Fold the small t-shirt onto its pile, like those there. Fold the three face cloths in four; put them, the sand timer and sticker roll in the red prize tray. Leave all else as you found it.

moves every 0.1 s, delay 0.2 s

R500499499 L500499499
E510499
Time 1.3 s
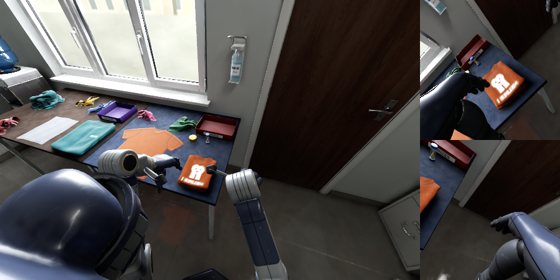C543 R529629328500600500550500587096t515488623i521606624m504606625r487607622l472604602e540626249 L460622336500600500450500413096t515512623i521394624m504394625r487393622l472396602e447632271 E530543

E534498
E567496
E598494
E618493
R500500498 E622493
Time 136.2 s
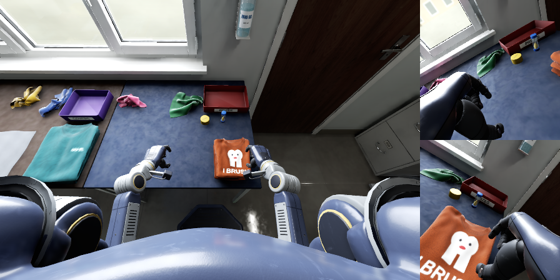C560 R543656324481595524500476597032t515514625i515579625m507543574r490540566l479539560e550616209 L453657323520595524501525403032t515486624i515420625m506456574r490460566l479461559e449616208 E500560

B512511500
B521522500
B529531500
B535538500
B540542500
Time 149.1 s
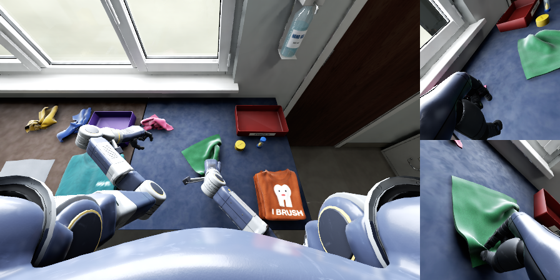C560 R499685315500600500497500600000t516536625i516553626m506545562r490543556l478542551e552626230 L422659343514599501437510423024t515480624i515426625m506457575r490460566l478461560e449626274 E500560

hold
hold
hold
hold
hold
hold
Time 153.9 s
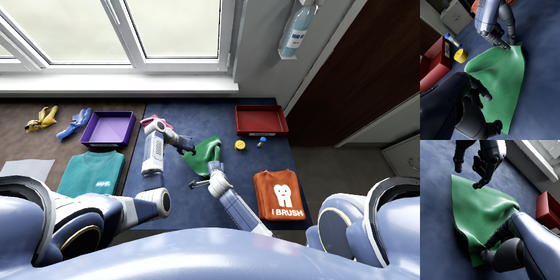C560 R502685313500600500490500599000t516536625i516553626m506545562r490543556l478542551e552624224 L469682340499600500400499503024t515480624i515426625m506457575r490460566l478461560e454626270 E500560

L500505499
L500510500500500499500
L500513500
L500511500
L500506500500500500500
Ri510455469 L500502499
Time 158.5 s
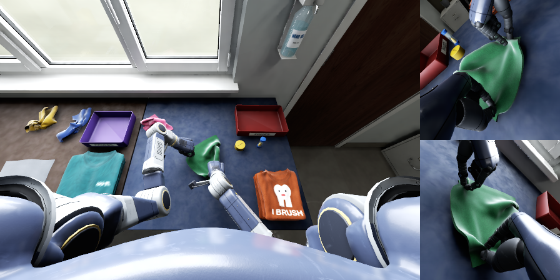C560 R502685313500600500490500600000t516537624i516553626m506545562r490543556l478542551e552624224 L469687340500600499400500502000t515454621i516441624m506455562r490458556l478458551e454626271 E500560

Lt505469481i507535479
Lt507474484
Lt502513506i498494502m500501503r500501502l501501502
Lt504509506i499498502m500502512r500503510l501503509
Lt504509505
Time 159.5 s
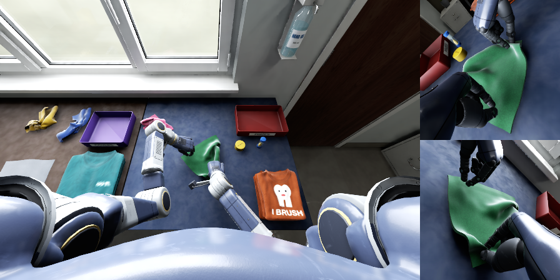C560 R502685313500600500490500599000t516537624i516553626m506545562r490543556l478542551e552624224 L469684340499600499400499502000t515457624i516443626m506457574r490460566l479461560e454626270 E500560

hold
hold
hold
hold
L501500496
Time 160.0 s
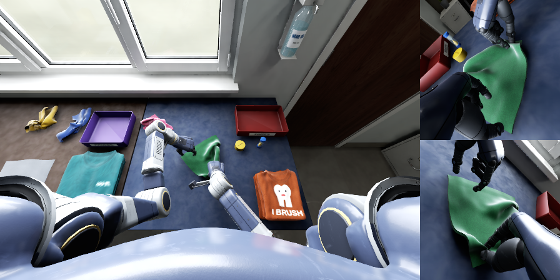C560 R502685313500600500490500599000t516537624i516553626m506545562r490543556l478542551e552624224 L469684340499600500400499503032t515486624i515421626m506457574r490460566l479461560e454626270 E500560

L501500493500502499500
L501502491500504499500
L501503490501504500500
L501506492500504500500
L500507496500503500500
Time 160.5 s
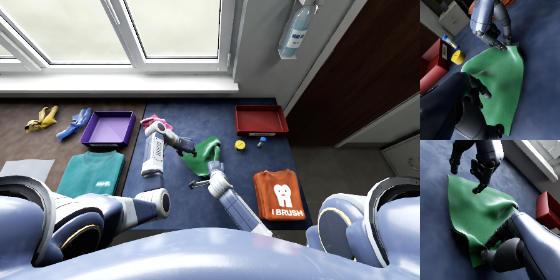C560 R502685313500600500490500599000t516537624i516553626m506545562r490543556l478542551e552624224 L469684338500600500400500506033t515487624i515420626m506457574r490460566l479461560e454627269 E500560

L500507499
L500506499500501500500
L500503499
hold
hold
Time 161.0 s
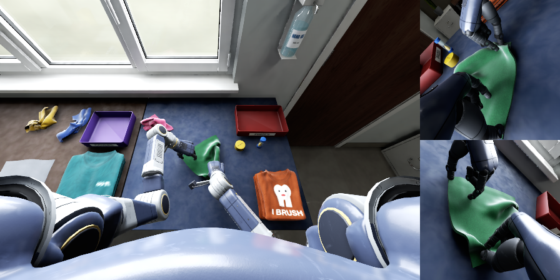C560 R502685313500600500490500599000t516537624i516553626m506545562r490543556l478542551e552624224 L470688336500600500401500511033t515487624i515420626m506457574r490460566l479461560e454627268 E500560

L500502499t500494500i500505500
hold
L499502499i500505500
Lt500495500i500505500
Li500506500
Lt500496500
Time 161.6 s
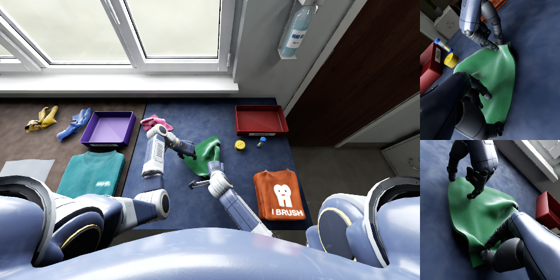C560 R502685313500600500490500599000t516537624i516553626m506545562r490543556l478542551e552624224 L470688336501600501401500511028t515483624i515423626m506457574r490460566l479461560e453627269 E500560

Lt500496500i500506500
Lt500496500i500507500
Lt500496500i500507500
Lt500496500i501508499
L499502498500499501500t500496500i501509499
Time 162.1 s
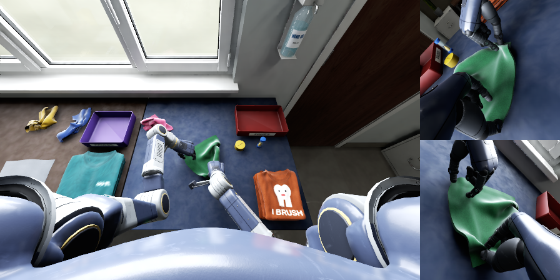C560 R502685313499600500490500599000t516537624i516553626m506545562r490543556l478542551e552624224 L470688336501600500401501511021t515478624i514427626m506457574r490460566l479461560e453627269 E500560

Lt500495500i501509499
Lt500495500
L499502499t500495500i500502500
Lt500495500
Lt500495500
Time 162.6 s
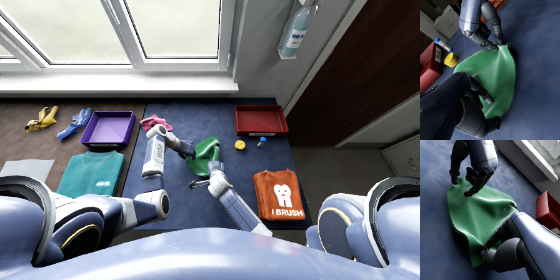C560 R502685313499600500490500599000t516537624i516553626m506545562r490543556l478542551e552624224 L470688336500600501401500510012t515472625i515433626m506457574r490460566l479461560e453627268 E500560

Lt500495500
Lt500495500
Lt500495500
Lt500495499
Lt500495499
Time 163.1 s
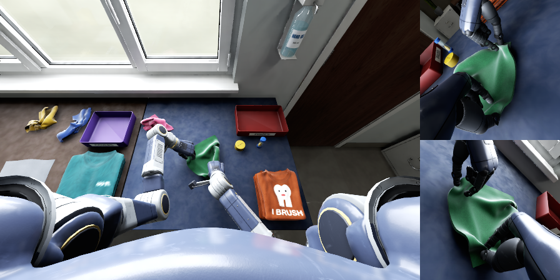C560 R502685313499600500490500600000t516537624i516553626m506545562r490543556l478542551e552624224 L470688336500600500401500510006t515466625i515432626m506457574r490460566l479461560e454627269 E500560

Lt501495500
hold
Lt500497500
Lt500495500
Lt500494500
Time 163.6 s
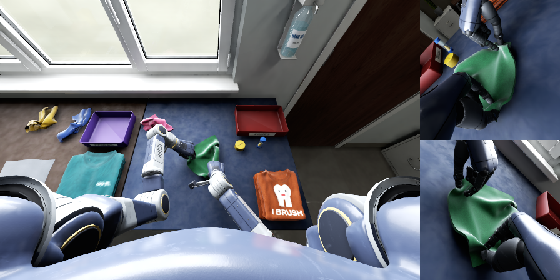C560 R502685313499600500490500600000t516537624i516553626m506545562r490543556l478542551e552624224 L470688336500600500401500510000t515460625i515432626m506457574r490460566l479461560e454627269 E500560

hold
L499502499t500496499
L499501499499500501500t502488495i502516496m500500499r500500499l500500499
Lt504471486i506533487m500500497r500500497l500500497
Lt506460475i509545475
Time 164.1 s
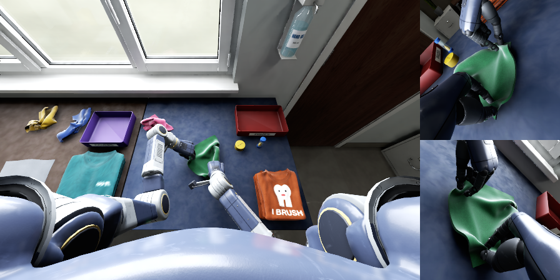C560 R502685313499600500490500600000t516537624i516553626m506545562r490543556l478542551e552624224 L470688336500600500401500510000t515454624i515432626m506457574r490460566l479461560e454627269 E500560

Lm500500497r500500497
Lm500500497r500500497l501499497
Lm500500497
Lm500500497r500500497
Lm500500497r500499497l500500498
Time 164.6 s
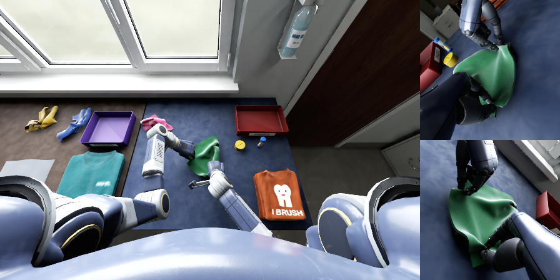C560 R502685313499600500490500600000t516537624i516554626m506545562r490543556l478542551e552624224 L470688336500600499401500511000t515450623i515436626m507456570r490460561l479460556e454627269 E500560

Lm500500497l500500498
Lm500500497r500499497l500500498
Lm500500497l500499498
R501498499 L499500499m500500497r500499498
R501496499 L499497499
R501493499 L499493500m500499498r499498499l500499499
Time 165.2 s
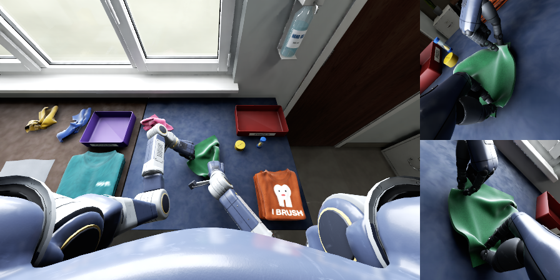C560 R502685313499600500490500599000t516537624i516554626m506545562r490543556l478542551e552624224 L469688336500600499401500511000t515450623i515436626m507456565r490459557l479459552e454627269 E500560

R502489500501499500500 L500488500
R503485501 L500484499501499500500
R503483501500497499500 L500482499501497500500
R503483501500495499500 L499480499500494500500
R504484501500494500500 L499481498500493500500
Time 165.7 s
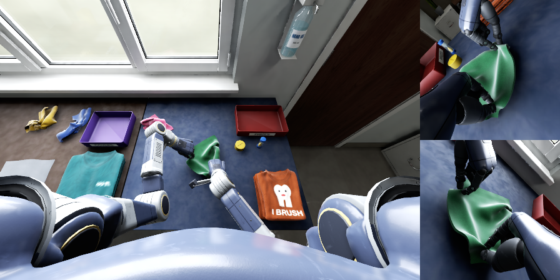C560 R503680313500600500489499599000t516537624i516554626m506545562r490543556l478542551e552624223 L469682336500600500400500509000t515450623i515436626m507455563r490457556l478458551e453627268 E500560

R504485501500493500500 L498483498500492500500
R504486501500493500500 L497484497500492500500
R503488501500493500500 L497486497500492500500
R503491500500494500500 L497489497500493500500
R503494500500495500500 L497492498500495500500
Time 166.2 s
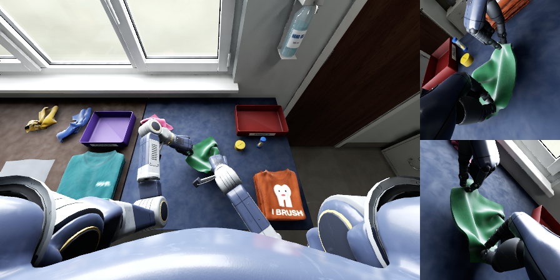C560 R504671315500600501477499597000t516537624i516554626m506545562r490543556l478542551e553623223 L468673335500600500400500495000t515450623i515436625m507455563r490457556l478458551e453628264 E500560

R503496500500496499500 L498495498500496500500
L498497499500497500500
R501499499
R501500499499500500500
hold
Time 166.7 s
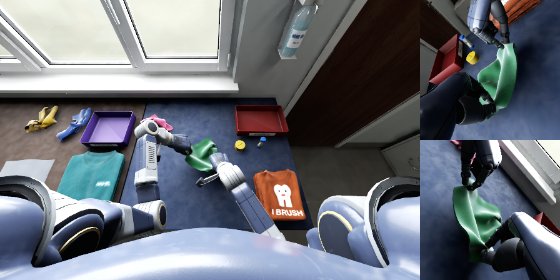C560 R505669315500600501470499595000t517537624i516554626m506545562r490543556l478542551e553623223 L468669334500600500401500488000t515450623i515436625m507455563r490457556l478458551e452628261 E500560

R502500499500500500500
hold
hold
hold
hold
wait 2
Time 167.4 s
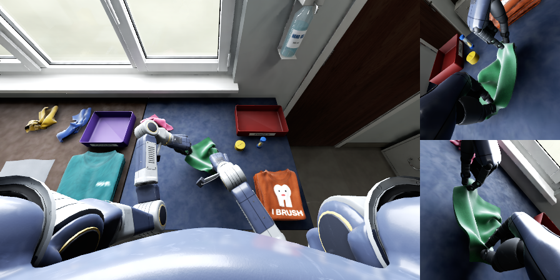C560 R505669315500600501469499595000t516538624i516555626m506545562r490543556l478542551e553623223 L468669334500600500401500487000t515450623i515436625m507455563r490457556l478458551e452628261 E500560

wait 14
Ri511454469
hold
hold
hold
hold
hold
hold
hold
hold
hold
hold
hold
hold
hold
R501496500500499500500 L498496499501498501500
R501491501500497500500 L498492497501496501500
R502486502500494499500 L498487496500494500500
R503481503499492499500 L497482495500491500500
R503476505499491500500 L496477494501489500500
R503471507500489500500 L496473492500487501500
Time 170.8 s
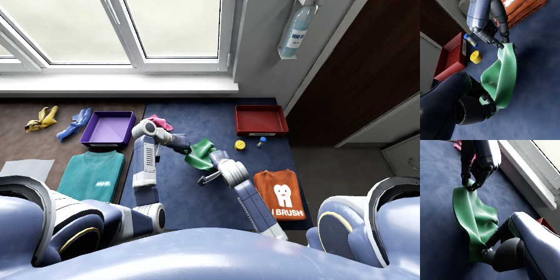C560 R505664316500600501463499593000t517538624i516555626m506545562r490543556l478542551e554624224 L467665333500600500402500481000t515450623i515436625m507455563r490457556l478458551e452629259 E500560

R503468507500488499500 L496470491500487501500
R503468507499489499500 L496469491500487500500
R502467507499489500500 L496468492500486500500
R502467508500489500500 L497467492500486500500
R502467508500490500500 L497465491500487500500
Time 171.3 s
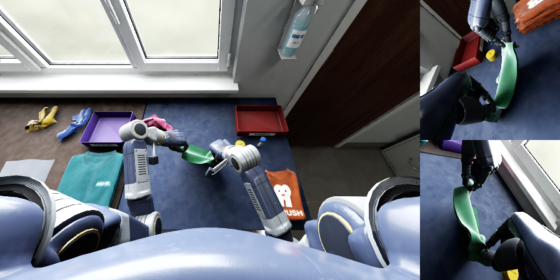C560 R506648320500600500445500584000t517538624i516555626m506545562r490543556l478542551e554627235 L465649329500600501409500458000t514450623i515436625m507455563r490457556l478458551e450629253 E500560

R502467507499491500500 L497465491500487501500i509542476
R502470506499492500500 L498469492500488501500
R502476506500494499500 L499474494499490500500
R502482505500495499500 L498480495499493500500
R501487503500497500500 L498486496500495500500
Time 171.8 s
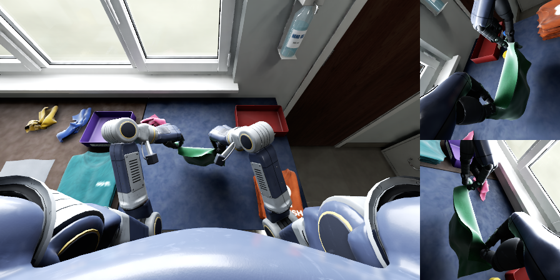C560 R506631324500600500431500572000t518538624i516555626m506545562r490543556l478542551e554629253 L464632325500600501421500438000t514450623i515436625m507455563r490457556l478458551e450629252 E500560

R501493501500499500500 L499492498
hold
hold
hold
hold
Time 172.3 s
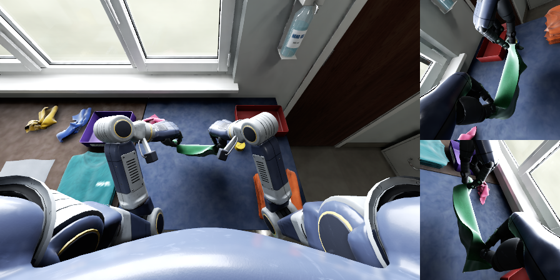C560 R506627325500600500428500569000t518538624i516555626m506545562r490543556l478542551e554628261 L464626323500600501425501434000t514450623i515436625m507455563r490457556l478458551e451629255 E500560

hold
hold
hold
hold
hold
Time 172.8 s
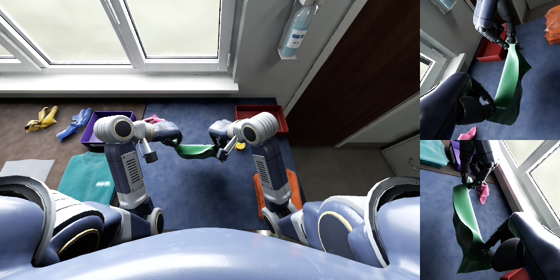C560 R506627325500600500428500569000t518538624i516555626m506545562r490543556l478542551e554628261 L464626323500600501425501434000t514450623i515436625m507455563r490457556l478458551e451629255 E500560

hold
hold
hold
hold
hold
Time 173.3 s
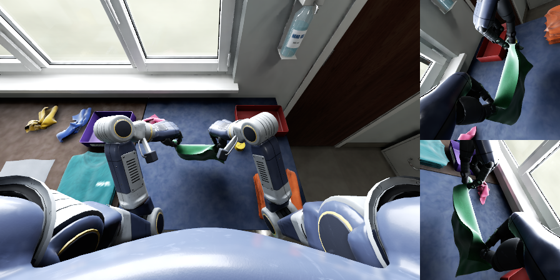C560 R506627325500600500428500569000t518538624i516555626m506545562r490543556l478542551e554628261 L464626323500600501425501434000t514450623i515436625m507455563r490457556l478458551e451629255 E500560

hold
hold
hold
hold
hold
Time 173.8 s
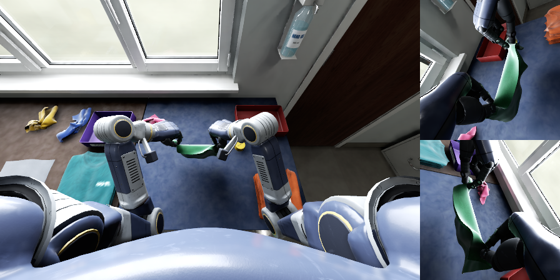C560 R506627325500600500428500569000t518538624i516555626m506545562r490543556l478542551e554628261 L464626323500600501425501434000t514450623i515436625m507455563r490457556l478458551e451629255 E500560

hold
hold
Ri511454469
hold
hold
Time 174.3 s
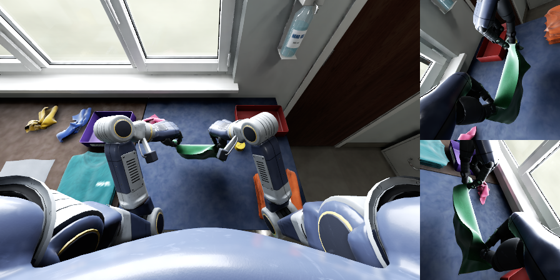C560 R506627325500600500428500569000t518538624i516555626m506545562r490543556l478542551e554628261 L464626323500600501425501434000t514450623i515436625m507455563r490457556l478458551e451629255 E500560

hold
hold
hold
hold
hold
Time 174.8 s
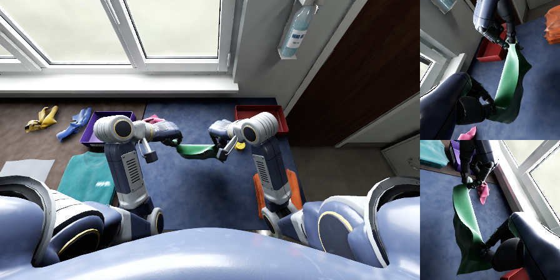C560 R506627325500600500428500569000t518538624i516555626m506545562r490543556l478542551e554628261 L464626323500600501425501434000t514450623i515436625m507455563r490457556l478458551e451629255 E500560

hold
hold
hold
hold
hold
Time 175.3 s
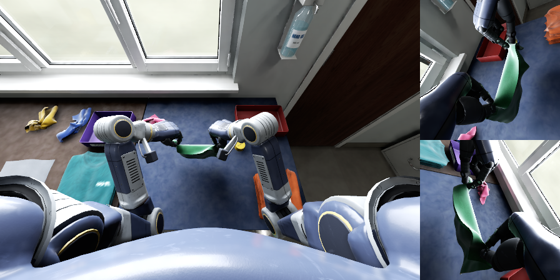C560 R506627325500600500428500569000t518538624i516555626m506545562r490543556l478542551e554628261 L464626323500600501425501434000t514450623i515436625m507455563r490457556l478458551e451629255 E500560

hold
hold
hold
hold
hold
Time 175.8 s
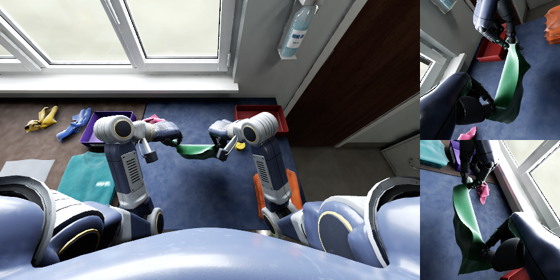C560 R506627325500600500428500569000t518538624i516555626m506545562r490543556l478542551e554628261 L464626323500600501425501434000t514450623i515436625m507455563r490457556l478458551e451629255 E500560

hold
R502504499 L498504498
R502509498 L498509497
R502514498 L498514497499499501500
R502518498 L498518497
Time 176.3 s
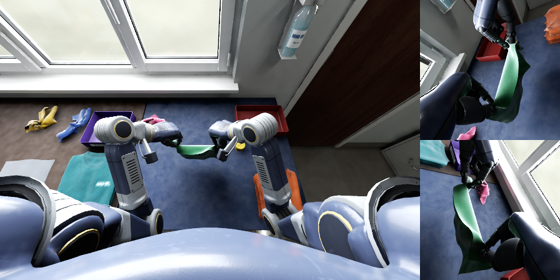C560 R506628325500600500428500569000t518538624i516555626m506545562r490543556l478542551e554629260 L464628323500600501425501434000t514450623i515436625m507455563r490457556l478458551e450629254 E500560

R502522501 L498523500
R502525506 L498526505
R502524514 L498525513
R503521520 L498522519
R503517524 L498517524
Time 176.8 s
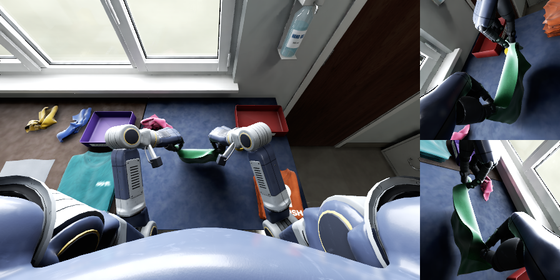C560 R506639327500600500428500569000t518538624i516555626m506545562r490543556l478542551e554629252 L464639324500600500425500434000t514450623i515436625m507455563r490457556l478458551e447629247 E500560

R502513526 L498514526
R502512527i511454469 L498512526
R502512526 L498512525
R503514525 L498514524500500501500
R503516524 L498517524e510498519
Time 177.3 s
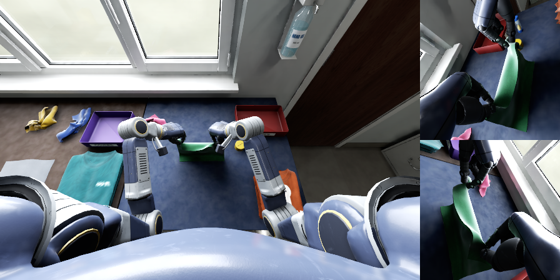C560 R506647340500600500428500569000t518538624i516555626m506545562r490543556l478542551e554629259 L464647338500600500425500434000t514450623i515436625m507455563r490457556l478458551e450629254 E500560

R503517523 L498518523
R503518523 L498519522
R502519523 L497519522
R502518523 L498518522
R503517523 L498518523
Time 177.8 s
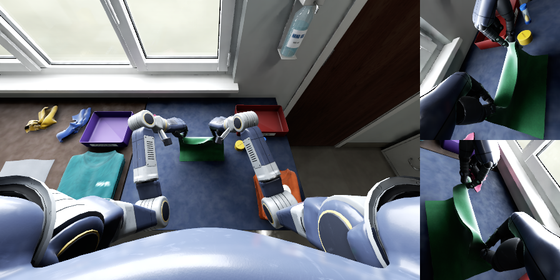C560 R506656352500600500428500569000t518538624i516555626m506545562r490543556l478542551e554627267 L464656350500600499425499434000t514450623i515436625m507455563r490457556l478458551e454628263 E500560

R503516523 L497517523
R503514521 L497514520
R503511518 L498511517
R503508513 L498508512
R503505509e503495511 L497505508
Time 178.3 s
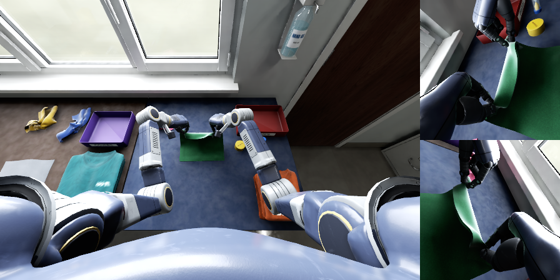C560 R506665364500600500428500569000t518538624i516555626m506545562r490543556l478542551e554625276 L464665362500600499425499434000t514450623i515436625m507455563r490457556l478458551e456625273 E500560

L497503504
R503501501
hold
hold
hold
hold
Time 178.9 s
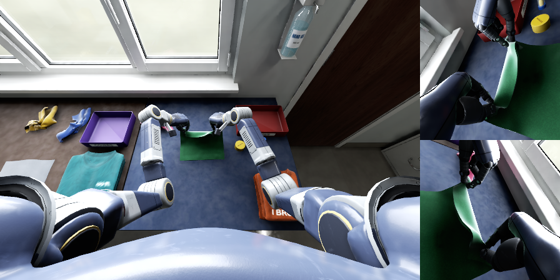C560 R506667367500600500428500569000t518538624i516555626m506545562r490543556l478542551e555623280 L463667365500600499425499434000t514450623i515436625m507455563r490457556l478458551e456624276 E500560

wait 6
Ri511454469
hold
hold
hold
R503503502499500499500 L499503500500499500500
R503506504499499499500 L499507501500498500500
R504510505500498500500 L500512501501497501500
R504513503500497500500 L501514498501496501500
R504512494 L501512489
R504509484501500499500 L500509480
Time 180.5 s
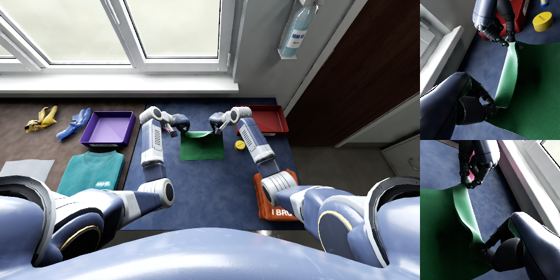C560 R506669369500600499426500568000t518538624i516555626m506545562r490543556l478542551e555623281 L464670366500600500427500432000t514450623i515436625m507455563r490457556l478458551e457624276 E500560

R504508477 L500507475
R504507476 L500507474
R504509477 L499510476
R504512479 L499512478
R503514480 L500514479
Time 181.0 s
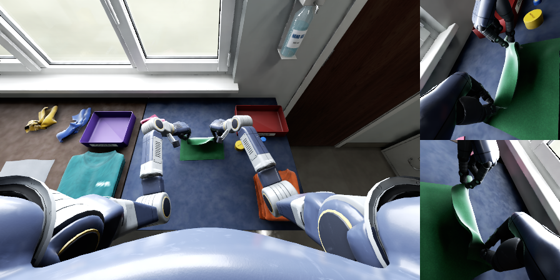C560 R507674361500600500425500566000t518538624i516555626m506545562r490543556l478542551e555626273 L465674357500600500428500430000t514450623i515436625m507455563r490457556l478458551e454627265 E500560

R503514480 L500515479
R504513483i511454469 L499514481
R503511486 L499511485
R503509490 L499509489
R503507494 L499507492
